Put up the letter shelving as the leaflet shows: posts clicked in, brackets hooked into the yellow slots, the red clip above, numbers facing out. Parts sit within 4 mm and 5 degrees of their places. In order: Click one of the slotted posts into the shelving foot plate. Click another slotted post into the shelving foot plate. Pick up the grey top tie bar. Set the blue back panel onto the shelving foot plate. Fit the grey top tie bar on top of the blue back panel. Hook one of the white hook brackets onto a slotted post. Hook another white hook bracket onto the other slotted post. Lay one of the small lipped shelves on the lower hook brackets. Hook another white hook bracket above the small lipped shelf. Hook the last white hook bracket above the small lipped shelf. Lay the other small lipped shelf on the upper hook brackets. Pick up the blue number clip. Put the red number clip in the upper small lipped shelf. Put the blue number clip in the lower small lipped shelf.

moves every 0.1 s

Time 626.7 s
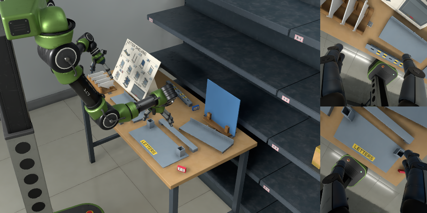C535 R496804657508596525597499474126t500425646i512574647m488574647e439744586 L407805782508599512585500447126t500575645i512426647m488426647e371745699

R499499499t500501500i500499500m500499500 L499499499t500499500i500501500m500501500
R502498494501501499500t500509500i500491500m500491500 L500501497500498500500t500491500i500509500m500509500
R505497488503503498500t500512500i500488500m500488500 L501503495500496500500t500488500i500512500m500512500
R510495477507505497500t500511500i500489500m500489500 L503507491499492501500t500489500i500511500m500511500
R513493467509507496500t500510499i500490499m500490499 L505510487498488501500t500489500i500511500m500511500
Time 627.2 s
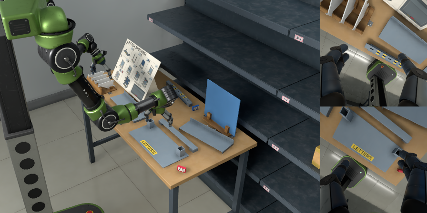C535 R497804654510596528596498472108t500437646i512562647m488562647e438746583 L408806781507599512587500450109t500564646i512438647m488438647e371746698

R518491458512509495500t500511500i500489500m500489500 L506514483498484501500t500489500i500511500m500511500
R521489450514511494500t500511500i500489500m500489500 L508517480498480501500t500489500i500511500m500511500
R523488445516512493500t500512500i500488500m500488500 L509519478498478501500t500489500i500511500m500511500
R524486442517513492500t500511500i500489500m500489500 L509520478497477501500t500489500i500511500m500511500
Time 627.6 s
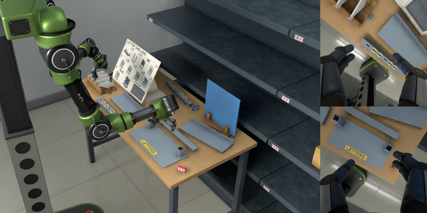C535 R504800640520590540592497461082t500450646i512549647m488549647e431749573 L410812775503599511595500469083t500551646i512451647m488451647e371748691

R523486441517514491500t500511500i500489500m500489500 L509521477497477501500t500489500i500511500m500511500
R523486441516514491500t500512500i500488500m500488500 L509521477497476501500t500489500i500511500m500511500
R521486443515514492500t500503500i500498500m500498500 L509522477497476501500t500489500i500511500m500511500
R520487447515513492500t500509498i500493499m500493499 L508522477498476501500t500492498i500507499m500507499
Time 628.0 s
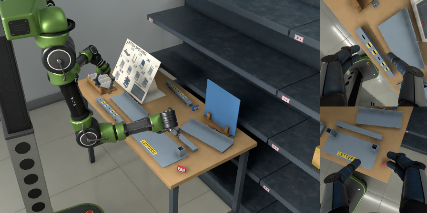C535 R511796624533580550586497449058t500462646i512537647m488537647e423752565 L412818769500600507600501491060t500539646i512462647m488462647e370750684

R517488453513511493500t500504500i500496500m500496500 L508522477498477501500t500497500i500503500m500503500
R515490459511510493500t500505500i500495500m500495500 L508521477498477501500t500492499i500506499m500506499
R512492466509508494500t500508499i500493499m500493499 L508521477497477500500t500483496i500513497m500513497
R510493473507507495500t500519495i500485497m500485497 L508522477497476500500t500496499i500504499m500504499
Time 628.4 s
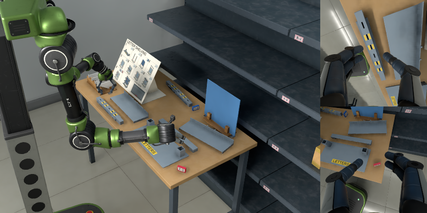C535 R517792608546568556578499437046t500468645i512532646m488532646e419752563 L415826761496600503598503520038t500527644i512472646m488472646e369752677

R506495481505505497500t500499500i500499500m500499500 L508521477498477500500t500506501i500497501m500497501
Ri500504501m500504501 L507520479498479500500
R501499495 L505519480498481500500
L504518483498483500500
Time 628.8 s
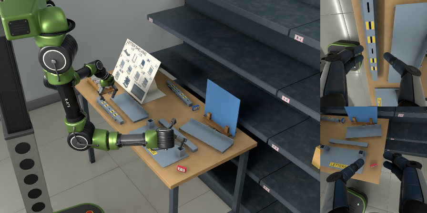C535 R519791603550565557575500434044t500469645i512530646m488530646e418752562 L418833754496600500590504543045t500532645i512470646m488470646e368752672

L503519486499487500500i500499500m500499500
L503519490500491499500
L501516494500494499500
hold
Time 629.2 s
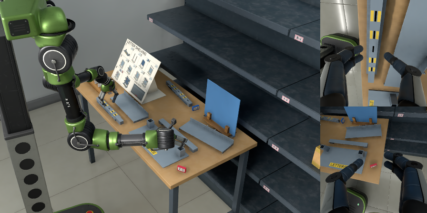C535 R519791603550565557575500434046t500468645i512531646m488531646e418752562 L419839750496600498584504554046t500532645i512469647m488469647e368752670

hold
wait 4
R498499499 L499499499
hold
hold
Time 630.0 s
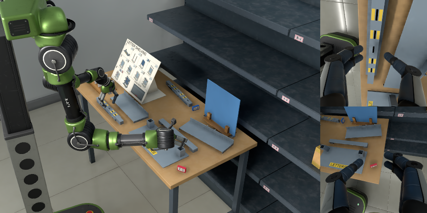C535 R519791603550565557575500434046t500468645i512531646m488531646e418752562 L419840750497600498583504555046t500532645i512469647m488469647e368752670

hold
L499501499
L499508500
L499517500
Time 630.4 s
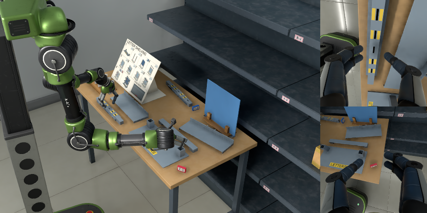C535 R519791603550565557575500434046t500468645i512531646m488531646e417752562 L419841750497600498583504555046t500532645i512469647m488469647e368752671

L499524500500500501500
L499526499
L498522499
L498517499
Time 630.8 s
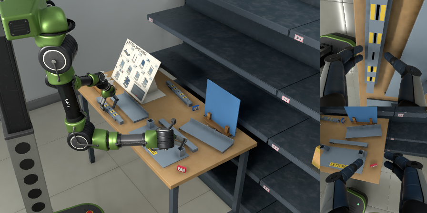C535 R519791603550565557575500434046t500468645i512531646m488531646e418752562 L419849750496600498583505555046t500532645i512469647m488469647e370752674

L499510499
R499499499 L499505499
hold
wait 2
Lt500495500i500505500m500505500
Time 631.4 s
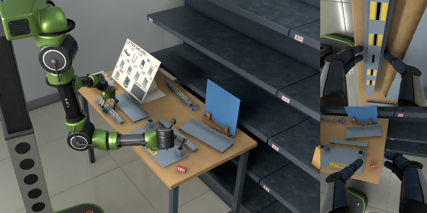C535 R519791603550565557575500434046t500468645i512531646m488531646e417752562 L418851750496600498583505555046t500532645i512469647m488469647e370752675

hold
Li500505500m500505500
Lt500495500i500505500m500505500
Lt500496499i500503499m500503499
Lt500484495i500512497m500512497
Lt500474489i500520493m500520493
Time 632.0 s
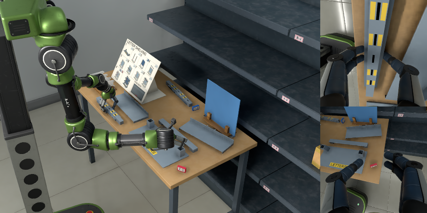C535 R519791603550565557575500434046t500468645i512531646m488531646e417752562 L418851750496600498583505555037t500528645i512473647m488473647e370752675

Lt500472488i500523492m500523492
L499496500t500472488i500524492m500524492
L499492500t500473489
L499484500
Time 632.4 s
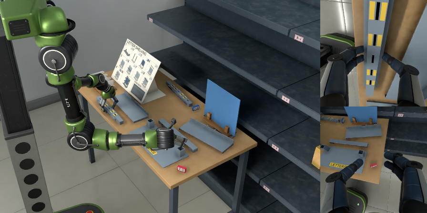C535 R519791603550565557575500434046t500468645i512531646m488531646e417752562 L418851750496600498583505555034t500525644i512474646m488474646e370752675

L499475499
L500469499
L500467499
L500473499
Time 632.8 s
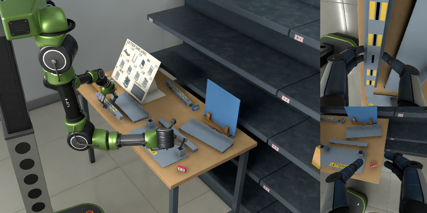C535 R519791603550565557575500434046t500468645i512531646m488531646e417752562 L418842750496600498583505555034t500525644i512474646m488474646e368752671

L499483499
hold
hold
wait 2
L502497498502502499500
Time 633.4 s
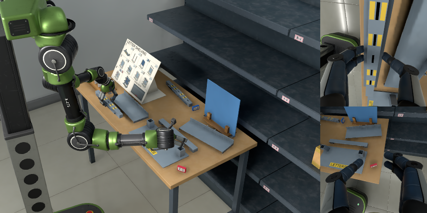C535 R519791603550565557575500434046t500468645i512531646m488531646e418752562 L418839750496600498583505555034t500525644i512474646m488474646e367752670

L505495497504504498500
L510493494507508496500
L513491492510510495500
L517488489514512494500
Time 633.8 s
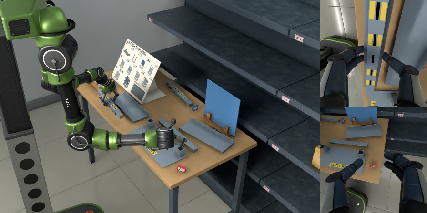C535 R519791603550565557575500434046t500468645i512531646m488531646e417752562 L421837749499600504587499550034t500525644i512474646m488474646e366753667

L519485488516514494500
L521484486517515493500
L522484486518516493500
L523484485518516493500
